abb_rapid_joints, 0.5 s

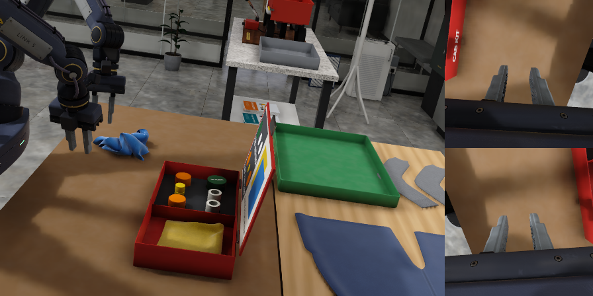R joints 3 20 17 117 -17 43 -55, 395 -117 1031, 5 25 -97, 98 -18 0, 30. L joints 6 25 28 115 -25 44 -43, 395 78 1032, 5 -25 -97, -99 -17 0, 30. Torso joints 587. Base. Camera 737 -1267 1573, 0 92 -39, 99 6 13
T_ROB_R: MoveAbsJ [3.1,20.4,17.2,116.8,-17.3,43.2,-54.8], vmax, fine, tool0;
T_ROB_R: g_MoveTo 29.7;
T_ROB_L: MoveAbsJ [5.7,24.7,27.6,115.5,-24.8,44.2,-42.8], vmax, fine, tool0;
T_ROB_L: g_MoveTo 29.8;
Set_torso [587.2];
Set_base [0.0,0.0,0.0];

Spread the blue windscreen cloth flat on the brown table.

T_ROB_R: MoveAbsJ [3.2,20.4,17.2,116.8,-17.4,43.3,-54.9], vmax, fine, tool0;
T_ROB_L: MoveAbsJ [5.6,24.8,27.6,115.5,-24.8,44.2,-42.8], vmax, fine, tool0;
Set_base [-1.1,147.3,0.1];
